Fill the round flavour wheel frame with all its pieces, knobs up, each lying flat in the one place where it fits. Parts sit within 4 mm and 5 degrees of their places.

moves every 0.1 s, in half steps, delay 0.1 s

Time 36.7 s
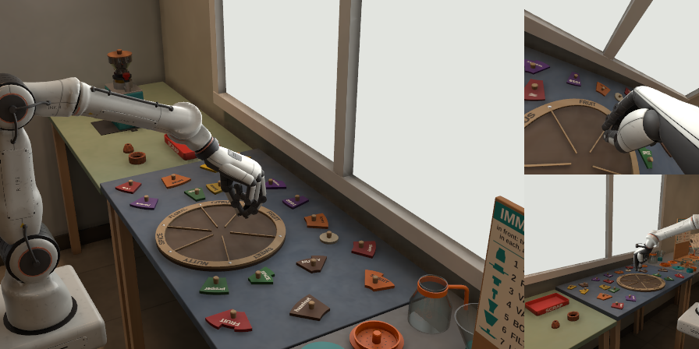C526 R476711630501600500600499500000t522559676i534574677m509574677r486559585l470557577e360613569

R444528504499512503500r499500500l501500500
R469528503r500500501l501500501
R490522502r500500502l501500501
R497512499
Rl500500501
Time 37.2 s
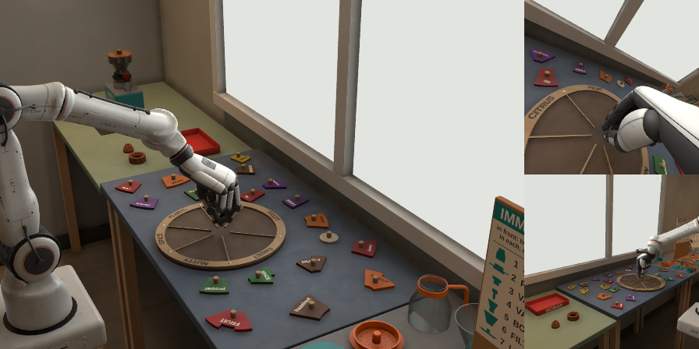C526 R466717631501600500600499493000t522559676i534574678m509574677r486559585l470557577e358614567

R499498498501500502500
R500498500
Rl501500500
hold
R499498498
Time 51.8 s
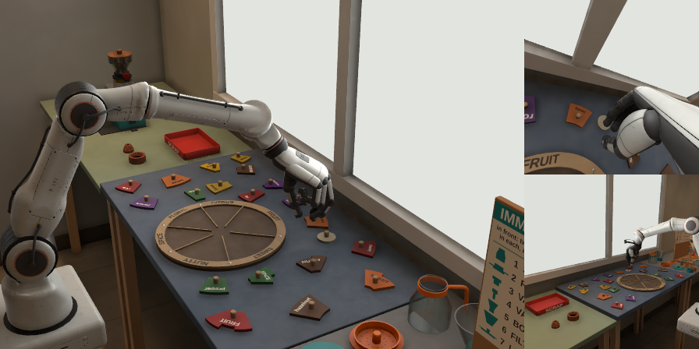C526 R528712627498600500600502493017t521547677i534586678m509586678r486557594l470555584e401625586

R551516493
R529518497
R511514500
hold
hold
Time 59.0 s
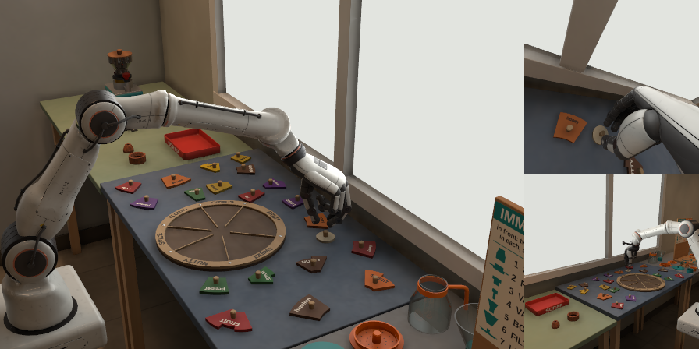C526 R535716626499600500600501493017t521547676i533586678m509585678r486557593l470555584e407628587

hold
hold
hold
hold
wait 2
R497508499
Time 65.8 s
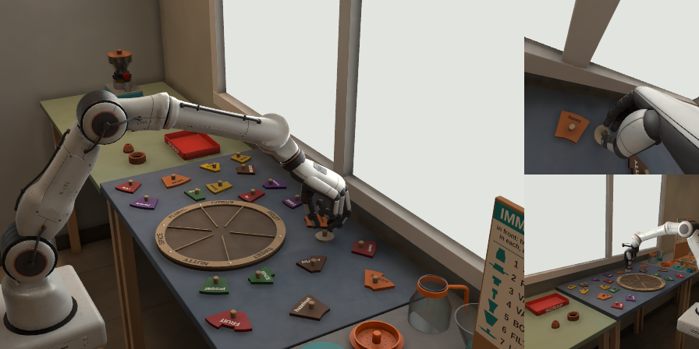C526 R535721627500600500600500492017t522548677i534585678m509586678r486557593l470556585e408629588

R500518500t499506500i500495500m500494500
R497510499m500494500
R497504499t500505500i500495500m500494500
Rt500505500i500495500m500499499
Rt500503499i500499500m500498499
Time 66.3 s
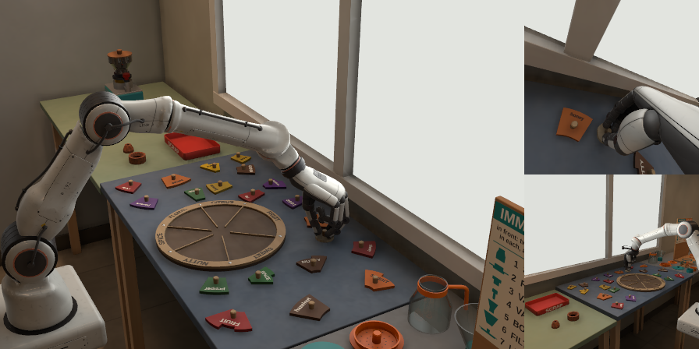C526 R535724627500600500600500492005t521553677i534580678m509579679r486557593l470556585e409630588

Rt501506498i499498499m499497498r500500497l500500497
Rt501506497m499496498r500500496l501500496
Rt501508498i499496499m500495499r500500496l501501496
Rr500500496l501501496
R497488499m500496499r500500496
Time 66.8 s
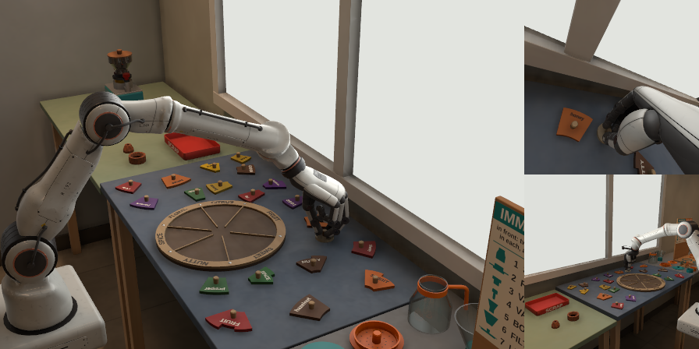C526 R535724627500600500600500492003t521554677i534579678m509578678r486557589l470556580e409630588

R493472498r500501496l500501497
R481450501r500501496l500501497
R462440502
R433452504i499496498r499501497l500501498
R410470504
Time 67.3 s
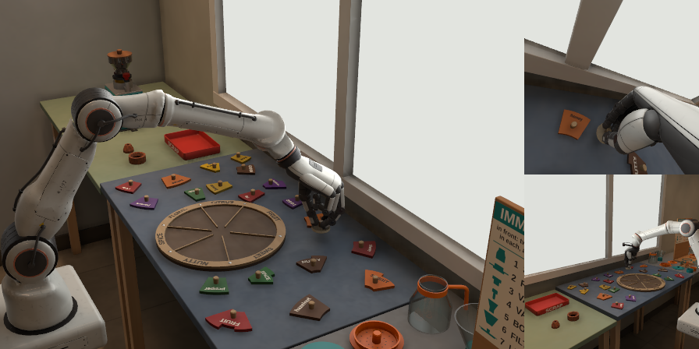C526 R529714627500600500600500492003t521554677i534580679m509578679r486558583l470558575e400624586

R397480505r499502498
R393484506
R391490507
R391496507
R393504506
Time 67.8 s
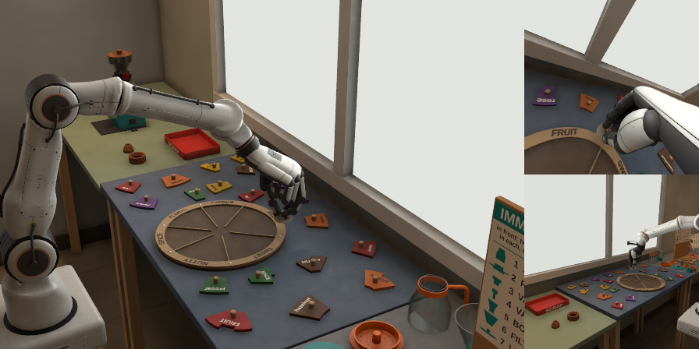C526 R501710630501600500600499492003t521554677i534580678m509578679r485560581l469559574e377615579

R395510506
R393514505
R395516506
R410522504
R430526503
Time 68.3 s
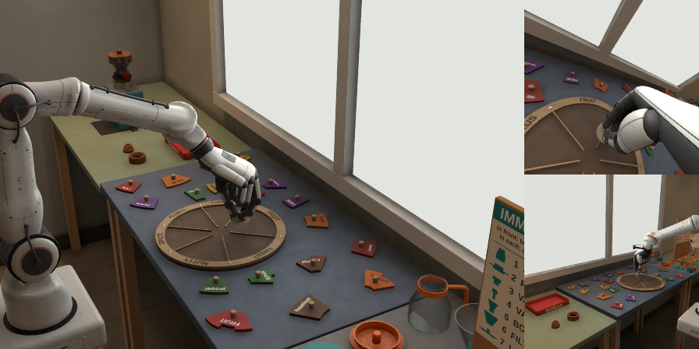C526 R473713631502600500600498492003t521554677i534580678m509578679r485560581l469559574e360613569

R458528503
R482524503
R494514500
R499504498
hold
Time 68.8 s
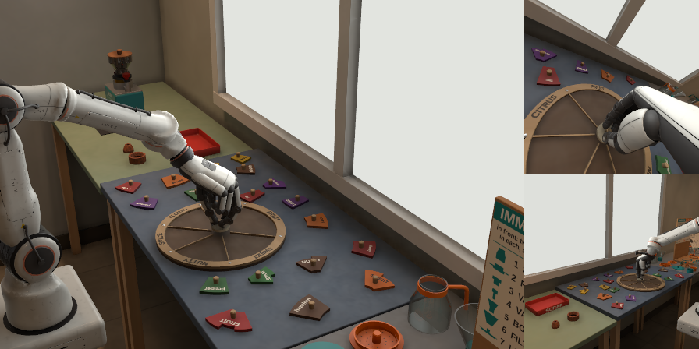C526 R465719632500600500600500493003t521554677i534580678m509578679r485560581l469559574e359613568

hold
hold
Rt499507498
hold
R502500499
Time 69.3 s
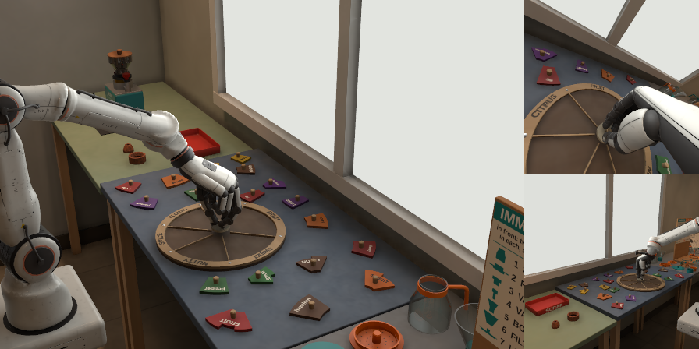C526 R466719632500600500600500493003t521554677i534579678m509578679r485560581l469559574e359613568

hold
R499500498
hold
hold
R499502498
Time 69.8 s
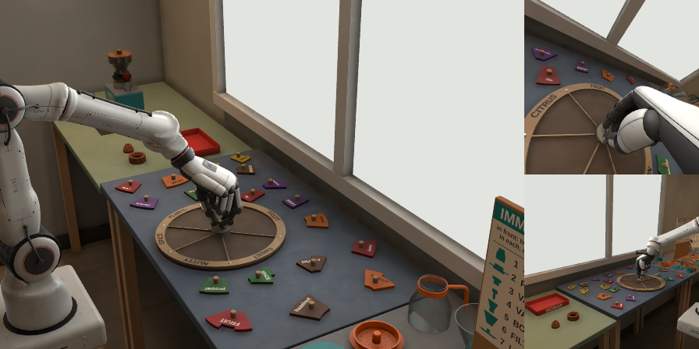C526 R466719632500600500600500493003t521554677i534579678m509578679r485560581l469559574e359613568

R499506498
R499508498
R499508498
R499508498
R500508500
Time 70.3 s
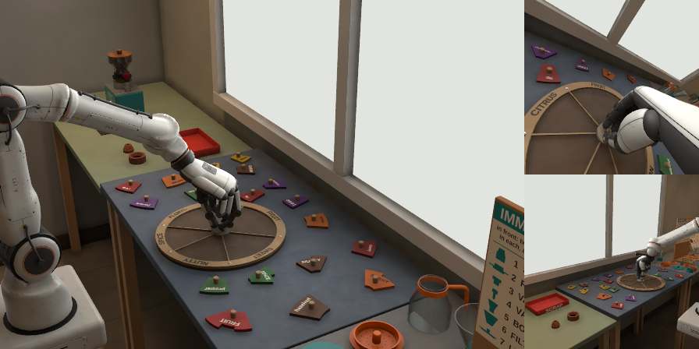C526 R466721632500600500600500493003t521554677i534579678m509578679r485560581l469559574e360613568

R500506500
R499504498
R499502498
hold
hold
R499502498t500503499i500498499m500498499
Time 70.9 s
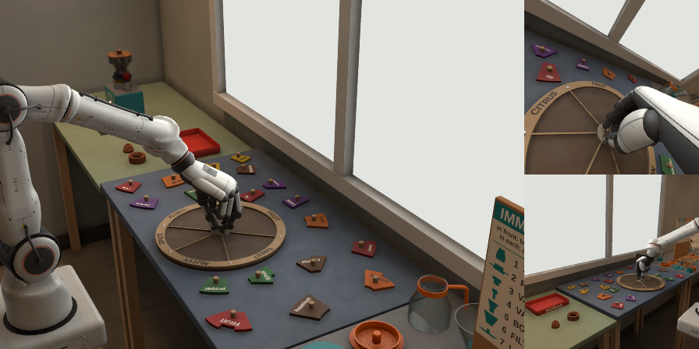C526 R466722632500600500600500493003t521554677i534580678m509578678r485560581l469559574e360613569

R499504498t501500500i500500501m500499500
Rt500499500i500501500m500501500
Rt500498500i500502500m500502500
R499502498t500498500i500503499m500503500
R499498498t500496500i500503500m500503500
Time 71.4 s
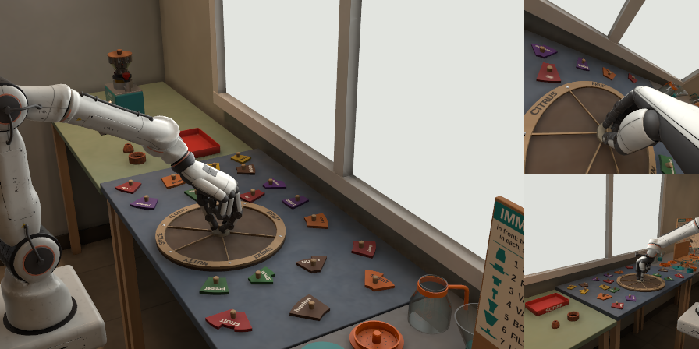C526 R466722632500600500600500493006t521553677i534582678m509579678r485560581l469559574e360613569

R501486497t500492500i500506500m500508500r500498503l501498503
R505474496500502500500i500503500m500506500r500498506l501497504
R518462487500510500500t500497500i500501500m500503500l500499503
R536458476500518500500t500501500l500500502
R554468462500526500500r500500503l501500502
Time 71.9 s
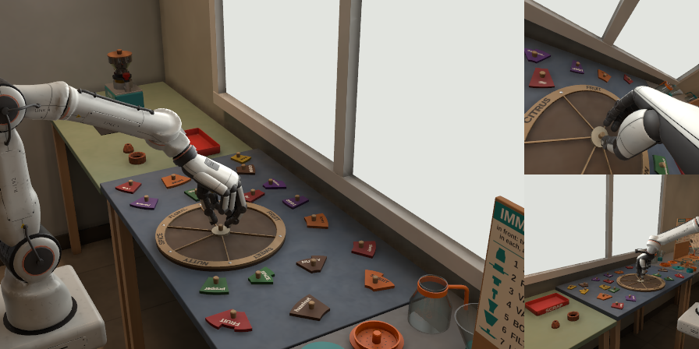C526 R470715629500600500599500485019t521546677i534586678m509586678r486558587l469557578e360613569

R568482453500530500500l501500502
R573486451500534500500r500500503l501500502
R576486452498534501500r500500503l500500502
R574490453497534499500r500500503l500500502
R575492450499534498500r500500503l500500503
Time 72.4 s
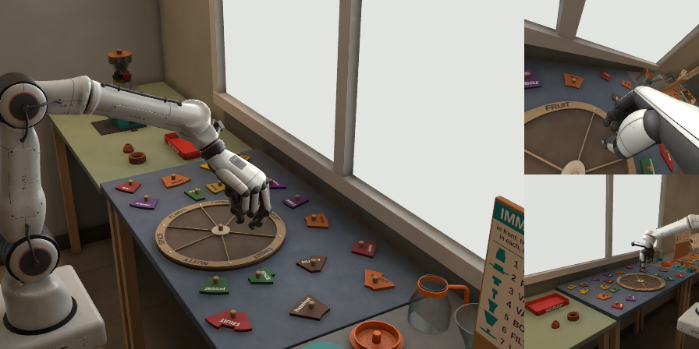C526 R489711616499600501590501456017t521547677i534586678m509586678r486557592l469556582e372614576

R575496450499534498500l501500502
R573502451497534499500
R573508451497536497500l501499501
R573510451499534496500
R574512453499534498500
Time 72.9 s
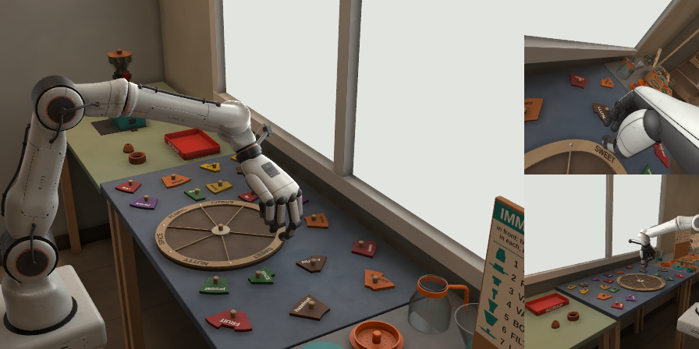C526 R510712603499600501571501430017t521547677i534586678m509586678r486557594l470555585e391619582

R572512453497534499500
R563514459497530499500
R551516466499522498500
R530518478499514498500
R513518489499508498500
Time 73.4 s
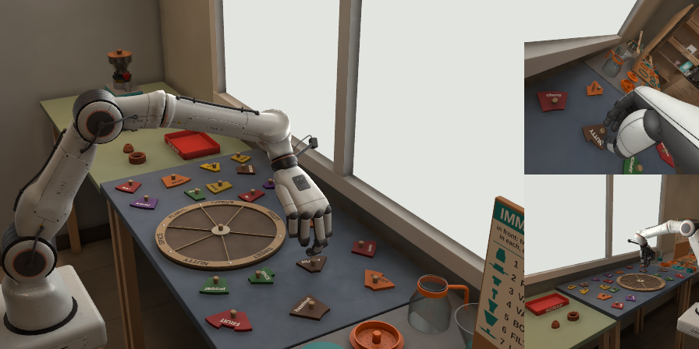C526 R525716593499600501552501415017t521547677i534586678m509586678r486557594l470555585e408628586

R503510497
hold
hold
hold
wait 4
R497508499
